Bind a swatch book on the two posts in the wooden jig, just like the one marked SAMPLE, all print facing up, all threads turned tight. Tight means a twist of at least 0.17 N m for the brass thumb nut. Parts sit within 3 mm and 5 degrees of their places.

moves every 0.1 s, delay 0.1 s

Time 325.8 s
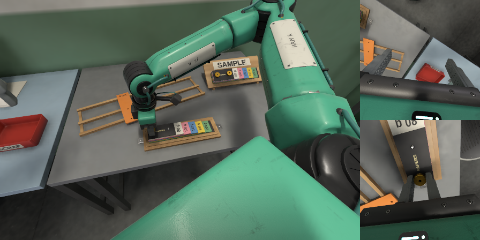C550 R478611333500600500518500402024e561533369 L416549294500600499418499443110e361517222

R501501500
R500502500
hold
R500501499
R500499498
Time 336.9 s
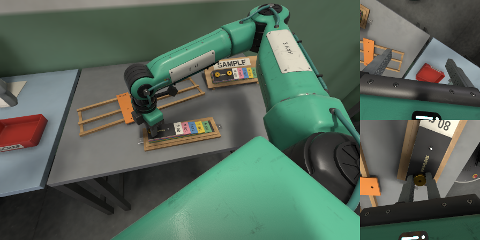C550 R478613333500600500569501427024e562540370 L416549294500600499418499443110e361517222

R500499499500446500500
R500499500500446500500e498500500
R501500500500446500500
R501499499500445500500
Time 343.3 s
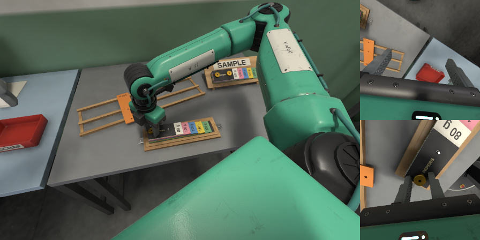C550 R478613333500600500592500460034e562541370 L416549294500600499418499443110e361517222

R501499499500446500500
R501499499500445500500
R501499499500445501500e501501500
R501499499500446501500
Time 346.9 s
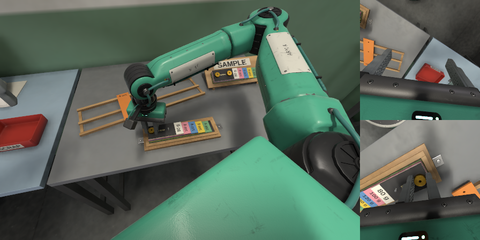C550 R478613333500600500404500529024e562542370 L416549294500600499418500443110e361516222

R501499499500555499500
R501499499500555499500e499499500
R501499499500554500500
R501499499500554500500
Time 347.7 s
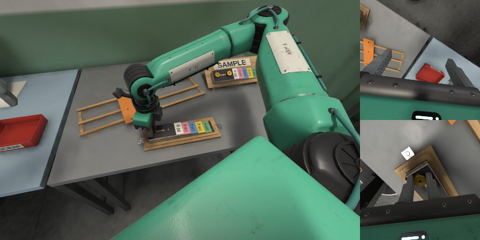C550 R478613333500600500538500593024e562541370 L416549294500600499418500443110e361517222

R501499499500555500500
R501499499500555500500e499499500
R500499499500554500500
R500499499500554500500
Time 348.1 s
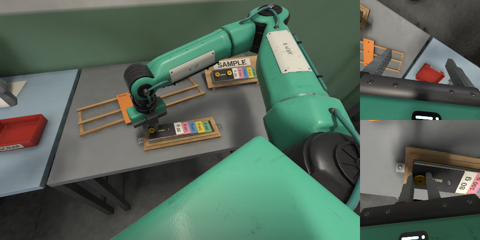C550 R478613333500600500594500534024e562541370 L416549294500600499418499443110e361517222

R500499499499555500500e500499500
R501499499499555500500
R501498499500554499500
R500498499500550499500e497499500
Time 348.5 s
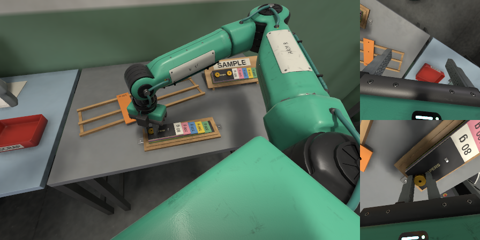C550 R478614333499600500589500454024e562541370 L416549294500600499418499443110e361517222

R500499500500532500500
hold
hold
R500498499500500500500
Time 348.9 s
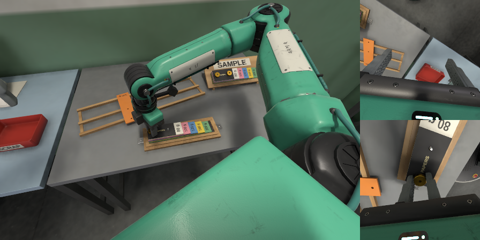C550 R478613333500600500565500424024e562541370 L416549294500600499418500443110e361517222

hold
R501499499500496500510
R501499499500477500500
R501499499500456500500e499499500
R500499499500447500500
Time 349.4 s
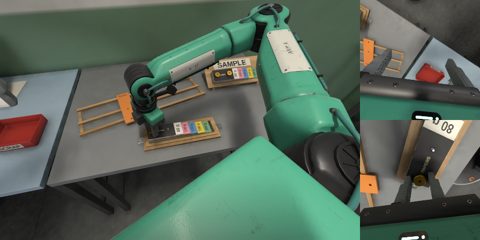C550 R478613333500600500581500442034e562540370 L416549294500600499418499443110e361517222

R500499499500446500500
R501500499500446500500e501502501
R501500499500446501500
R501499499500445501500
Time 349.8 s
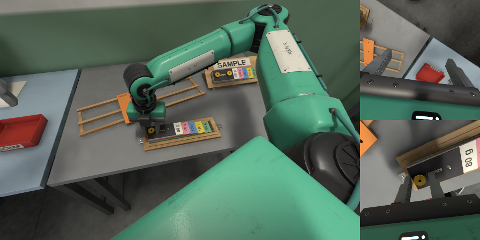C550 R478613333500600500598500520034e562541370 L416549294500600499418499443110e361517222

R501499499500445500500e498501500
R500499500500446500500
R500499500500446501500e500501500
R501499499500446501500
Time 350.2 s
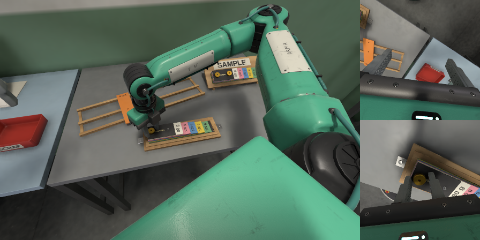C550 R478613333500600500551500586034e562542370 L416549294500600499418500443110e361517222

R501499499500445501500
R500500499500445501500e499500500
R500500499500446501500
R500499499500446500500
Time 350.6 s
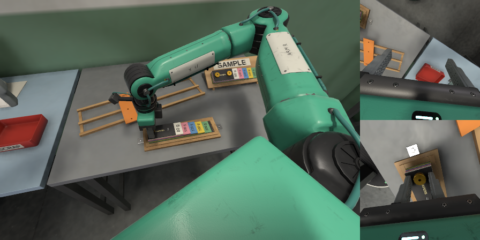C550 R478613333500600500470500595034e562542370 L416549294500600499418499443110e361517222

R501499499500446500500
R501499499500445501500e501500500
R501499500500445501500
R500499500500446501500
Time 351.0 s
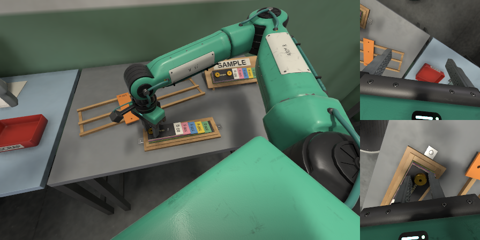C550 R478613333500600500409500542034e562542370 L416549294500600499418499443110e361517222

R500499499500446500500e497499500
R500499499501446500500
R500499499501445501500
R501499499500445500500
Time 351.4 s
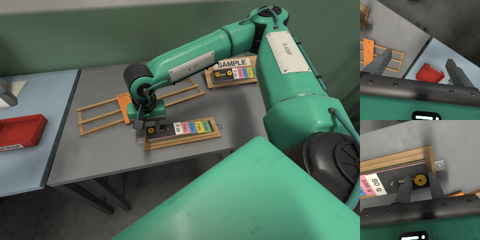C550 R478613333500600500408500461034e562543370 L416549294500600499418500443110e361517222

R501499499500446500500e498501500
R500500499500446500500
R500500499500446500500e498500500
R501499500500446500500
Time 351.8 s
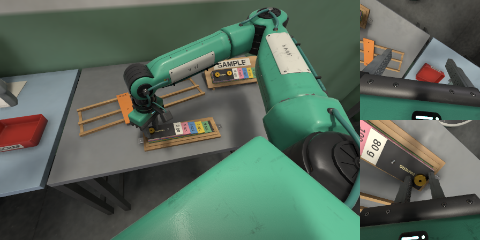C550 R478613333500600500467500406034e562543370 L416549294500600499418499443110e361517222

R501499500500449501500
R501499499500468501500
R501499499500489500500
hold
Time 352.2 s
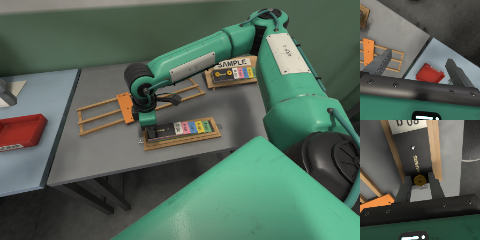C550 R478613333500600500525500403034e562544370 L416548294500600499418499443110e361516222

hold
R500499499500523500466e499495500
R500499499500546500500
R500499499500553499500
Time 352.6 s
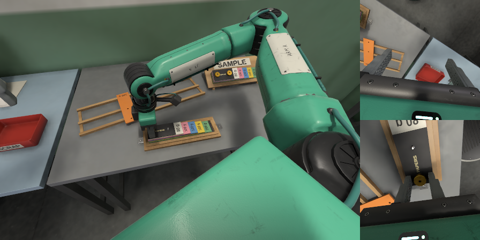C550 R478613333500600500502500400025e562543370 L416549294500600499418499443110e361516222

R501500499500554499500
R501500499500554500500e498499499
R501500500500554500500
R501500500500554499500
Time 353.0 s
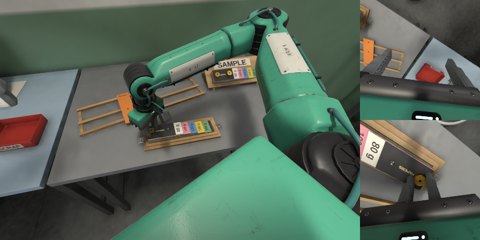C550 R478613333500600500428500431024e562542370 L416548294500600499418500443110e361516222

R501500500500554499500
R501500500501554499500e499498501
R501500500501554499500
R501500500500554500500e498498499
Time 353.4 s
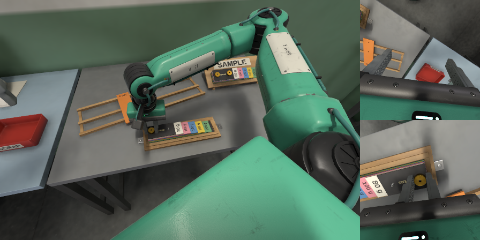C550 R478613333500600500400500505024e562543370 L416549294500600499418500443110e361517222

R501500500500554500500
R501500500500554499500
R501500500500552499500
R501499499500539500500e499499500
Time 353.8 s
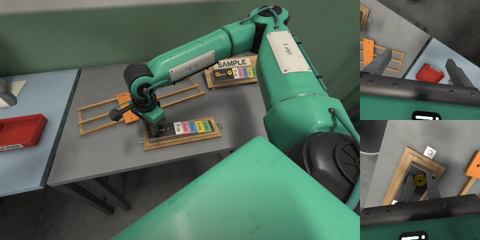C550 R478613333500600500436500577024e562542370 L416548294500600499418500443110e361516222

R501499499501525500500
R501499499500519500500
R501499499500518500500
R501499499500518500500
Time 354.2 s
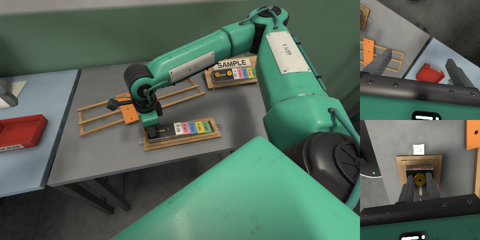C550 R478613333500600500470500595024e562542370 L416549294500600499418500443110e361517222

R500499499500518500500
R500499499500519500500e499497500
R500499499500519500500
R501499499500518500500
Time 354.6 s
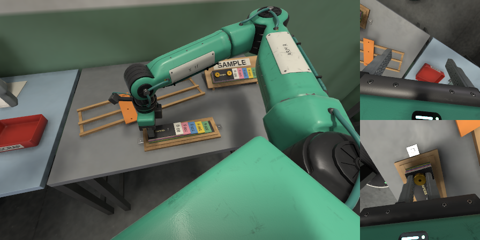C550 R478613333500600500498500600024e562541370 L416549294500600499418499443110e361517222

R501499499500518500500
R501499499500518499500
R501499499500517499500
R500499499500514500500
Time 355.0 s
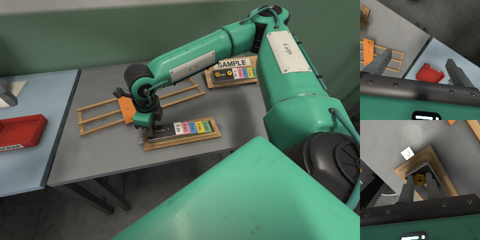C550 R478613333500600500524500597024e562542370 L416549294500600499418499443110e361517222

R500499499500510500500
R500499499500509500500
R500499499500509500500
R500499499500508500500
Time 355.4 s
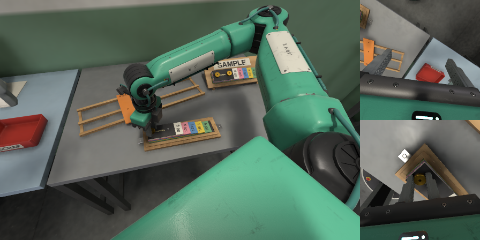C550 R478613333500600500539500592024e562542370 L416549294500600499418499443110e361517222

R501499499500508500500
R501499499500508500500
R501499499500508500500e500498500
R500499499500509500500
